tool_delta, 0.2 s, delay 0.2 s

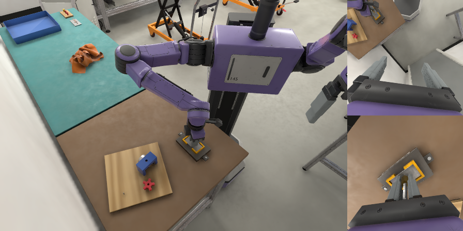R 93 744 457, 0 100 0, 22 0 -97, 19. L 355 327 262, 0 100 0, 100 0 -10, 94. Base. Camera 787, 0 78 63, 100 -1 0

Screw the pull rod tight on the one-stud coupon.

R501500499500500500515 L500500500 B500500500
